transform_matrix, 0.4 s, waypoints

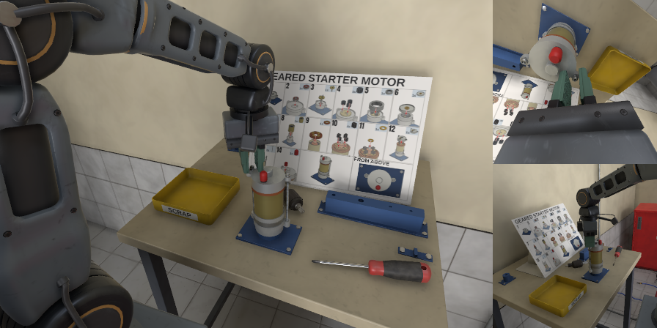R 413 -111 170, 0 0 -100, -49 87 0, 17. Base. Camera -63 -289 471, 80 32 -51, 34 -94 -6
matrix: -0.873 -0.488 0.000 0.413 -0.488 0.873 0.005 -0.111 -0.002 0.004 -1.000 0.170; gripper: 0.017
base: 0.000 0.000 0.000

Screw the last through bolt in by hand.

matrix: -0.085 -0.996 -0.004 0.413 -0.996 0.085 0.002 -0.111 -0.002 0.004 -1.000 0.170
